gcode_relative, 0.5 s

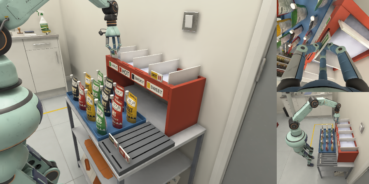R 573 211 316, 0 -14 -99, 100 0 0, 1, tips 0 -11 146, 4 4 145, -6 4 145. Base. Camera 57 -773 571, 52 73 -44, 82 -58 2

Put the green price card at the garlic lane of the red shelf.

G91 G1 X0.2 Y2.9 Z-11.3 A-0.2 B-0.4 C-0.1 S11.0
